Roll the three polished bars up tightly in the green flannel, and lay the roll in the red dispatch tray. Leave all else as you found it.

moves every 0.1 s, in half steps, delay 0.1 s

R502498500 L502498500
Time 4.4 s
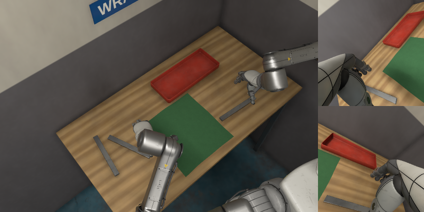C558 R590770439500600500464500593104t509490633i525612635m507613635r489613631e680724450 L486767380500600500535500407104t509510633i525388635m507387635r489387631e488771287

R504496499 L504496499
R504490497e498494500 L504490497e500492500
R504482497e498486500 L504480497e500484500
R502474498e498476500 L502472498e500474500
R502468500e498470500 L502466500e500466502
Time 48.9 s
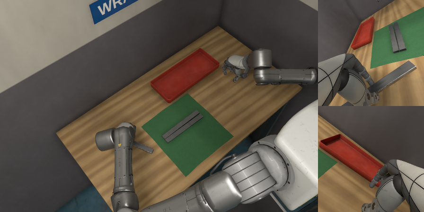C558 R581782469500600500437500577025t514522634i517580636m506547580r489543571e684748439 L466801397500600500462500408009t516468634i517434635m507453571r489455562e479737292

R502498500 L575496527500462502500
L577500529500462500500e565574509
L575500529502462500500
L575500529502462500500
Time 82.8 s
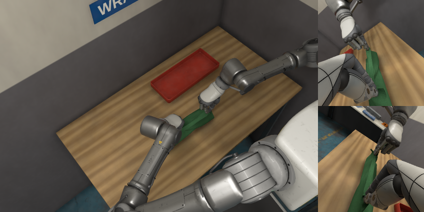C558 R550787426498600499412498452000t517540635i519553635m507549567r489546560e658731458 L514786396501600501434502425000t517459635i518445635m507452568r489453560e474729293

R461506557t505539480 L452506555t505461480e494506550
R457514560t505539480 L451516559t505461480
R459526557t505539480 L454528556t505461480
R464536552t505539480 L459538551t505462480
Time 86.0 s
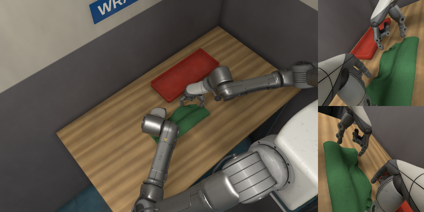C558 R535801441497600493402499520048t511507634i517595636m507547580r489543572e650749443 L502802415508600501497501400047t511493634i516406636m507453580r489457571e490752302

R512500481498538500500 L520500486500460498500
R512500481498538500500 L520500486502460498500
R512500479496538501500 L520500486502462498500
R510500480496538501500e494532452 L520500488500462498500
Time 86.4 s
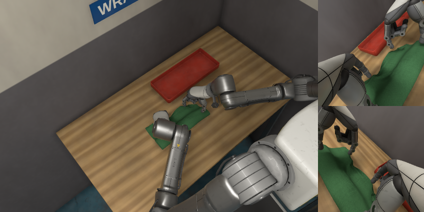C558 R537801438495599491411499546048t511507634i517595636m507547580r489543572e651758433 L505802412510599504526501403047t511493634i516406636m507453580r489457571e503761299

R510500480498538502500e492530453 L520500488500462498500
R510502480498538502500 L520500486500464498500
R510502482498534500500 L520500486502466498500
R509500484498528500500 L516498490502470498500
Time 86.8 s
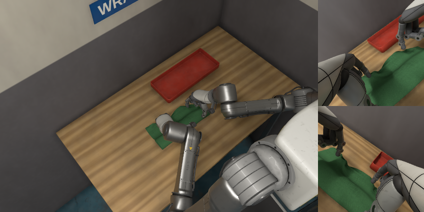C558 R539802434491599491427500569048t511507634i517595636m507547580r489543572e650765422 L509802410511599507551500414047t511493634i516406636m507453580r489457571e516769298

R506498489500522500500 L513500493500480498500
R505500493500514500500 L509500496500488500500
hold
hold
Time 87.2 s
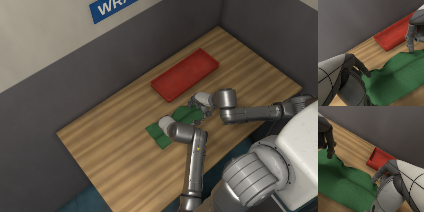C558 R540802432489599491438500578048t511507634i517595636m507547580r489543572e649768415 L511802408511599509562500422047t511493634i516406636m507453580r489457571e525772298

R502498498500500500500
hold
R502500498 L502500498
R502516498 L500514498
R499530496 L498528498
R500538498500502500500 L498538500
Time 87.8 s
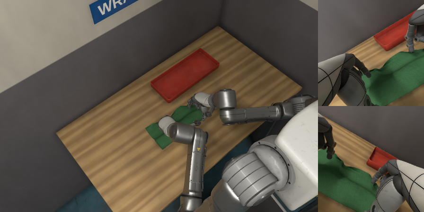C558 R540802432489599491438500578048t511507634i517595636m507547580r489543572e649769414 L511802408511599509562500422047t511493634i516406636m507453580r489457571e526772298

R500538498 L500538500
R502530498 L502528500
R502518500 L502516500
L502506500
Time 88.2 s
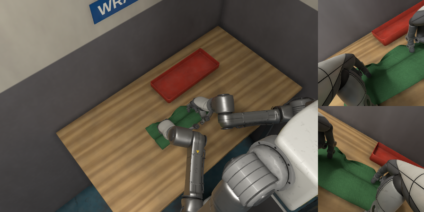C558 R539811431489599491438500579048t511507634i517595636m507547580r489543572e649770412 L510811408511599509562500421047t511493634i516406636m507453580r489457571e527773297

R502500500
Ri499499500
Rt501503500i500496500 Lt501497500i500503500
Ri500496500
Rt501504500i500496500 Lt501496500i500503500
Rt501504500i500496500 Lt501496500i500504500
Ri500496500
Rt501503500i500496500 Lt501497500i500504500
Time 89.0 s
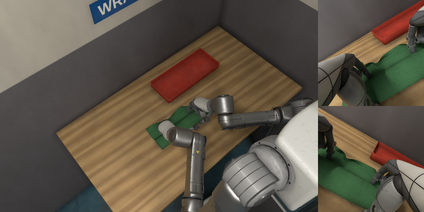C558 R539812431489599491438500579042t512511634i516591636m507547580r489543572e649770412 L510812409511599509562500422042t512489634i516410636m507453580r489457571e528773297

Rt501503500i500496500 Lt501497500i500504500
Ri500495500 Li500504500
Rt501503500 Lt501497500i500505500
Ri500495500 Li500505500
Ri500495500 Li500505500
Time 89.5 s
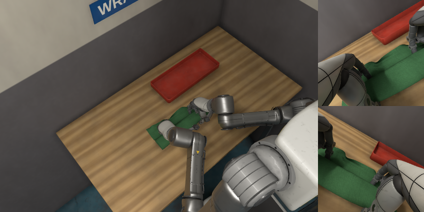C558 R539812431489599492438500579036t513514634i516586636m507547580r489543572e649770412 L510812409511599509562500422035t513486634i516415636m507453580r489457571e528773297

Rt500502500i500495500 Lt500498500i500506499
Rt500502500i500495500 Lt500497500i500506499
Rt500503500i500494500
Rt501503500i500494500 Lt501496500i500504500
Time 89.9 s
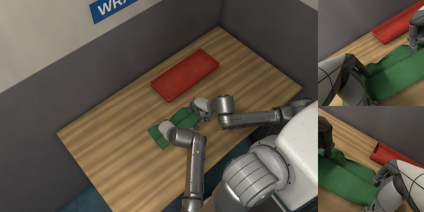C558 R539812432489599492438500579032t513516634i516582636m507547580r489543572e649770412 L510812409511599509562500422031t513484634i516420635m507453580r489457571e528773297

Rt501504500i500494499 Li500504500
Ri500493499 Lt501496500
Rt501505500i500498499 Lt501495500i500505500
Rt500501500
Rt501512499i502488498m500500499r500500498 Lt500499500i500506500
Rt502522496i503477495m500500496r500500497 Lt501493499i501508498
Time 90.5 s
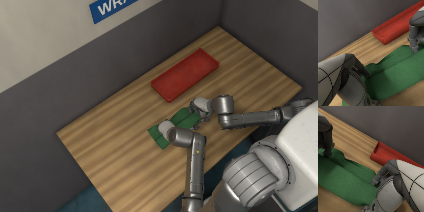C558 R539812431489599492438500579030t513517634i516580635m507547580r489543572e649770412 L510812409511599509562500421030t513483634i516420636m507453580r489457571e528773297

Rt503530493i504470492r500500497 Lt501481497i502518496m500500497r500500497
Rt503530493m500500497r500500497 Lt503470494i504528492
Rt503530493m500500497r500500497 Lt503468493i504530491m500500496r500500497
Rt502530493i503470491m500500497r500500497 Lt503468493m500500497r500500497
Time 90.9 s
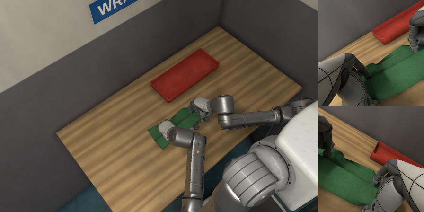C558 R540812431489599491439500579029t513518634i517579635m507547576r489543568e649770412 L510812408511599509562500422030t513483634i517422635m507453577r489457569e528773297

Rt503531493m500500497r500500497 Lt503468493m500500497r500500497
Rt503531492i504469491m500500497r500501497 Lt503468493m500500497r500500497
Rt503532492m500500497r500501497 Lt503468493m500500497r500499497
Rt503532492m500500497r500501497 Lt503468493m500500497r500499497
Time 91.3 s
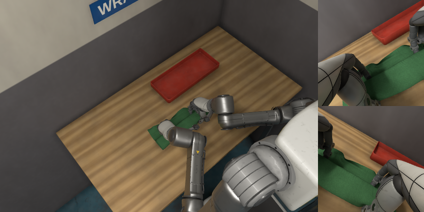C558 R539812431489599491438500579029t513518634i516579635m507547572r489544564e649770412 L510812409511599509562500422030t513483634i517422635m507453573r489456565e528773297

R502496498t503532492m500501497 L502496500t503468493m500500497r500499497
R502490498t503532492r500501498 L502490500t503468493m500499497
R500480500t503532492m500501498e499494513 L500480500t503467493r500499498
R500468500t503532492r499502499 L502468500t503467492m500499498
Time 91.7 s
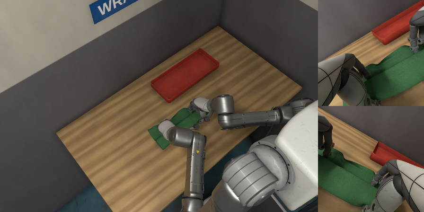C558 R539811431489599491439500579029t513518634i517579636m507548568r489545561e649770411 L510811408511599509562500422030t513483634i516422635m507453569r489455562e528773297

R502460500t503532492 L502460500t503467492m500499499r500498499
R502456498t503532492 L502456500t503467492
R502462498t503532492 L502464500t503467492
R502474498t503532492 L502474500t503467492
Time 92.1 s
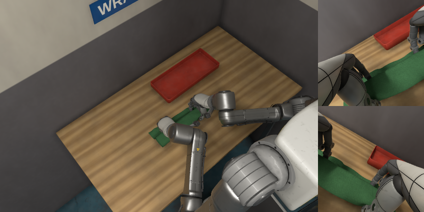C558 R539804431489599491439500579030t513518634i517579636m507548567r489547560e648769414 L510804409511599509562500422030t513483634i516422636m507452568r489453560e526773298

R502486498t503532492 L502486500t503467492i504531490
Rt503532492 Lt503467492
Rt503532492 Lt503467492
Rt503532492 Lt503467492
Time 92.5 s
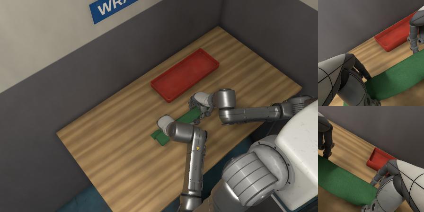C558 R539801431489599491439500579030t513518634i517579636m507548567r488547560e648769414 L510801409511599509562500421030t513483634i516422635m507452568r489453560e525772298

Rt503532492 Lt503467492
Rt503532492 Lt503467492
R502492502t503532492 L504490499t503467492
R503482504t503532492 L505482503t503467492
R506464511t503532492 L506464511t503467492
R508444519t503532492e498486529 L508446519t503467492e479496537
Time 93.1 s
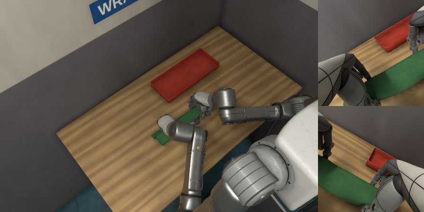C558 R539800432489599491438500579030t513518634i517579636m507548567r488547560e647769415 L510800409511599509562500421030t513483634i515422635m507452568r489453560e525772299

R512432538t503532492e498478541 L512432538t503467492
R518430560t503532492e502472551 L518430558t503467492
R523444581500498500500t503532492 L525442581t503467492
R528466596t503532492 L528464594t503467492
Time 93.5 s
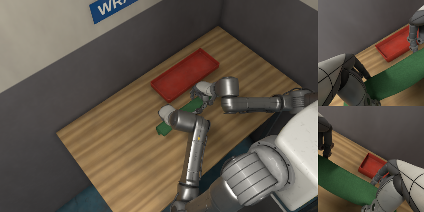C558 R541788439489599491438500579030t513518634i517579636m507548567r488547560e647765422 L512788416511599509562500421030t513483634i515422635m507452568r489453560e521772310

R532486604t503532492 L531484602500498500500t503467492
R532494606t503532492 L532494604t503467492
R532498606500498502500t503532492 L532498604t503467492e504478599
R530498604t503532492 L532500604t503467492e485466595
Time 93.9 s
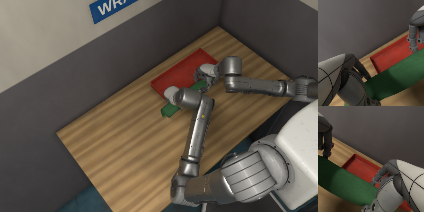C558 R547784461490599491438501578030t513518634i517579636m507548567r488547560e652759432 L518784437511599508563500422030t513483634i515422635m507452568r489453560e523770333

R530498604502498502500t503532492 L529500602t503467492e481460594
R529500600t503532492 L529500600502498500500t503467492e480454592
R525500591t503532492 L526498588t503467492e476450583
R522498575t503532492 L521498573t503467492e480452570
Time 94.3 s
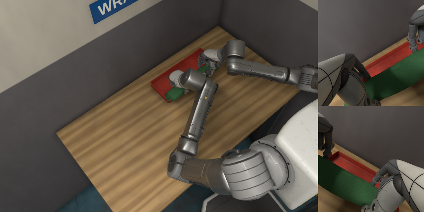C558 R552785483489599491437500577030t513518634i517579636m507548567r488547560e657752440 L524784459511599508563499422030t513483634i515422635m507452568r489453560e520763352

R515496552t503532492 L514498550t503467492e488464549
R510496531t503532492 L508498531502498500500t503467492e493476534
R504496511t503532492 L503496514t503467492e493486518
R502496502t503532492 L500496502t503467492
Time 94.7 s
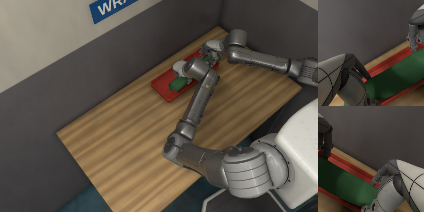C558 R556785495489599491437500577030t513518634i517579636m507548567r488547560e658748444 L527785472511599508564500423030t513483634i515422635m507452568r489453560e517755363

R500496498t503532492 Lt503467492
Rt503532492 Lt503467492
Rt503532492 Lt503467492
Rt503532492 Lt503467492
Rt503532492 Lt503467492
R499496494500498500500t503532492 L497496496t503467492
Rt503532492 Lt503467492
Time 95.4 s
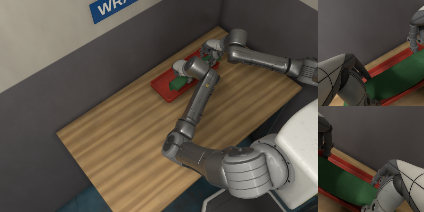C558 R556785496489599491437500577030t513518634i517579636m507548567r488547560e658748445 L527785472511599509564500423030t513483634i515422635m507452568r489453560e517754363

Rt503532492 Lt503467492
Rt503532492 Lt503467492
Rt503532492 Lt503467492
Rt503532492 Lt503467492
R500502498t503532492 L500502498t503467492
R498510500t503532492 L498510500t503467492
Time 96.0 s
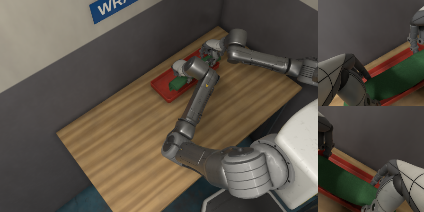C558 R556785496489599491436500577030t513518634i517579636m507548567r488547560e658748445 L527785472511599509564500423030t513483634i515422635m507452568r489453560e516754363

R495526505t503532492 L495526503t503467492
R490542510t503532492 L491542508t503467492e499496504
R483548518t503532492 L485550515t503467492e486484511
R477546525t503532492 L477548525t503467492e486478519
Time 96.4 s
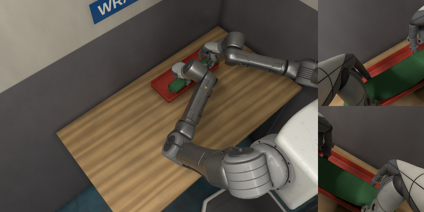C558 R554792498489599491436500577030t513518634i517579636m507548567r488547560e656749444 L526792474511599509564500423030t513483634i515422635m507452568r489453560e517755363

R472544532t503532492 L472544530t503467492e499480527
R470542535t503532492 L470542535t503467492e510484531
R472536534t503532492 L470538535t503467492e513484532
R474532532t503532492 L472534532t503467492e515482534
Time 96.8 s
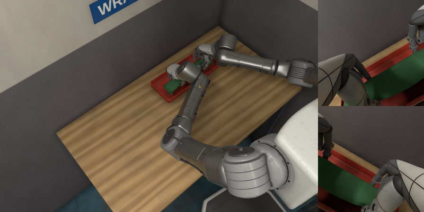C558 R548802505489599490436500577030t513518634i517579636m507548567r488547560e647748444 L520802481511599508564499423030t513483634i515422635m507452568r489453560e516751368

R477528527t503532492 L477528525t503467492
R484526520t503532492 L483524518t503467492
R490520510t503532492 L488520511t503467492
R495510503t503532492 L495512503t503467492
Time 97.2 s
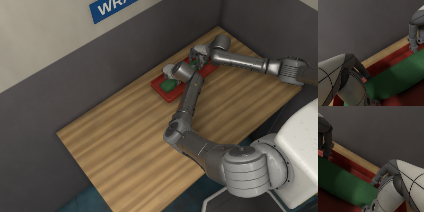C558 R544809510489599490436500577030t513518634i517579636m507548567r488547560e638745444 L515809487511599508564499423030t513483634i515422635m507452568r489453560e519748373

R500504500t503532492 L500506498t503467492
Rt503532492 Lt503467492
Rt503532492 Lt503467492
Rt503532492 L500498498t503467492
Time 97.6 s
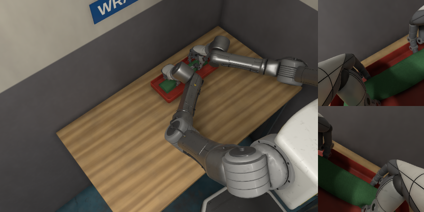C558 R543810511489599491436500577030t513518634i517579636m507548567r488547560e635745444 L515810487511599509564500423030t513483634i515422635m507452568r489453560e520748374

Rt503532492 Lt503467492
R502498498t503528494i503473493m500500502r500499501 L500500498t502471494i504526493m500500501r500501501
Rt501513498i501489498m500499506r501498505 Lt501486498i502510498m500501506r500502505
Rt499498500i499506500m500501508r501496508 Lt499501500i501493500r500503508
Rt499493500i499511500m500499510r501498508 Lt499506500i500488500m500502509r500500507
Rt498492500i499512500r500499506 Lt499507500i500487500m500500508r500501506
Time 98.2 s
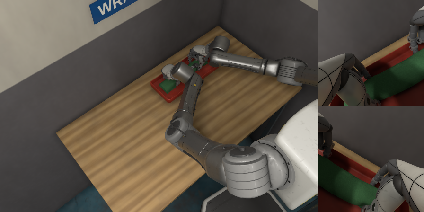C558 R543810511489599491436500577030t513518634i517581636m507548573r489544565e635745444 L515810487511599509564500423030t513483634i516420635m507453573r489456565e520748375

Ri500507500 Li500493500
Rt500498500 Lt499503500
Ri500499500r500500501 Li500501500
R499492496 L501492496
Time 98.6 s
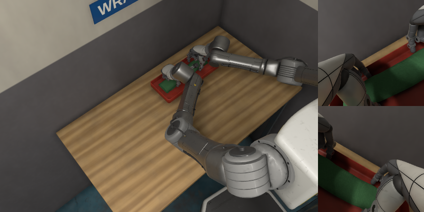C558 R543811511489599491436500577043t512511634i516592636m507547580r489543571e635745444 L515811487511599509564500423042t512489634i516409635m507453580r489456571e520748375

R499486496 L502486498t500499500
R502472498 L500472498
R502456498 L500456498
R505438495 L503438493
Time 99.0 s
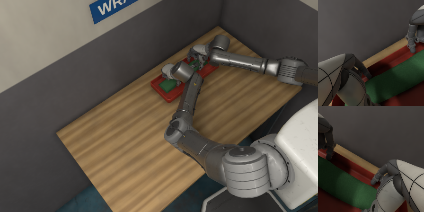C558 R543808511489599491436500577042t512511634i516591636m507547580r489543571e636745444 L515808487511599509564500423042t512490634i516409635m507453580r489457571e519748374

R508422490e525482521 L505422487
R523414481e543484522 L512414471e467492486
R539410470 L521412455
R553416459 L526416439
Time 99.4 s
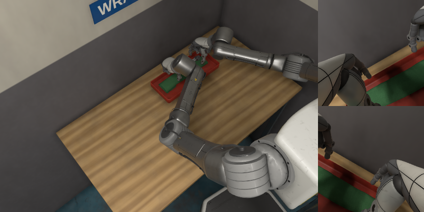C558 R545793510489599492436499577042t512511634i516591636m507547580r489543571e643743448 L516793485511599509564500423042t512489634i516409635m507453580r489457571e514747371

R558422455 L529422433
R549436461 L527436441
R537456472 L518456458
R519476484498500498500 L510476478
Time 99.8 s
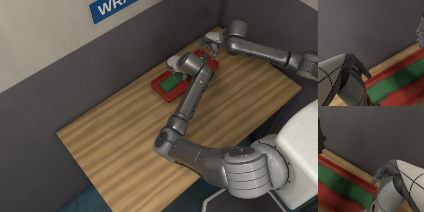C558 R555779503488599492436499577042t512511634i516591636m507547580r489543571e658743449 L521779474511599510564501423042t512489634i516409635m507453580r489457571e509749364

L504492489
R500496498
hold
hold
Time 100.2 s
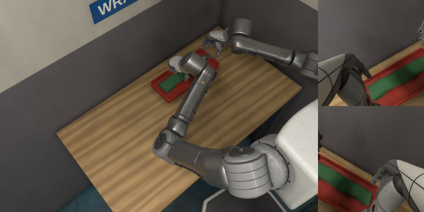C558 R559775500489599491436500577042t512511634i516591636m507547580r489543571e660742449 L523775470511599509564500423042t512489634i516409635m507453580r489457571e508750363

R501498496
L500498498
hold
hold
